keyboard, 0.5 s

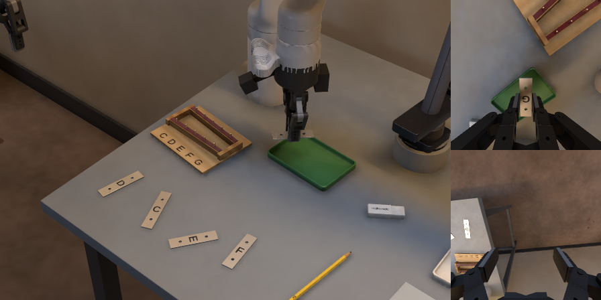R -400 706 1134, 0 100 0, -69 0 73, 85. L 108 841 1034, 0 100 0, -8 0 100, 19. Camera 925, -1 66 76, 100 1 0

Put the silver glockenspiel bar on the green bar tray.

L> d31 f22 s8 e11 x19
